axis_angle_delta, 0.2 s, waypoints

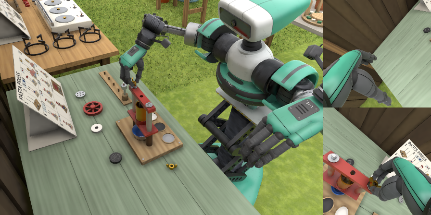R 511 -154 1022, 0 3 -100, 100 8 0, 11, tips 14 32 124, 24 58 125, 6 58 125, -10 43 56, -22 42 51. L 459 398 1185, 0 0 -100, -95 30 0, 96, tips 15 12 123, 21 -106 124, 4 -106 125, -13 -107 122, -28 -104 102. Base. Camera 836 561 1592, -40 -63 -67, -86 51 3

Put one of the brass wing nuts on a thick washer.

right position: 0.1 0.0 0.0; rotation: -0.01 -0.01 -1.00 26.4; gripper: 0.0; thumb: 0.2 1.2 -0.3; index: -0.1 -0.6 -0.2; middle: 0.0 -0.6 -0.3; ring: 0.0 0.0 0.0; little: 0.1 -0.1 0.1
left position: 0.0 0.0 0.0
base: 0.0 0.0 0.0
